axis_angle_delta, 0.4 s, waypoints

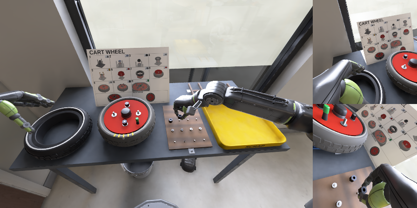R 484 -146 52, -1 -1 -100, 77 64 -1, 3, tips 15 35 124, 16 61 125, 7 45 63, -10 43 56, -22 41 51. L 402 359 198, 1 -50 -87, -100 -2 0, 96, tips 15 12 123, 21 -106 124, 4 -106 125, -13 -107 122, -28 -104 102. Base. Head -4 45. Camera 103 -5 524, 71 -5 -71, -7 -100 0

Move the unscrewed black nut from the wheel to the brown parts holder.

right position: 0.0 -0.1 -1.0; rotation: 0.03 -0.58 -0.82 0.1; gripper: 0.0; thumb: 0.2 1.9 -0.7; index: 0.3 -1.8 -0.7; middle: 0.0 0.0 0.0; ring: 0.0 0.0 0.0; little: 0.1 0.0 0.0
left position: 0.0 0.0 0.0; rotation: -0.97 -0.19 -0.13 0.1
base: 0.0 0.0 0.0
